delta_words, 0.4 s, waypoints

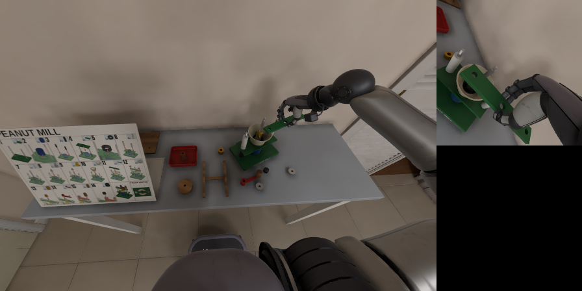R 232 357 366, 1 100 0, -47 1 88, 23, tips 13 20 104, 20 56 105, 6 56 105, -9 35 47. Base. Head -4 54. Camera 574, 0 81 59, 100 0 0

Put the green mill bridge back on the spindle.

R left 68 up 22 away 13 tipaway 0 close 15t502516496i499493498m500493497
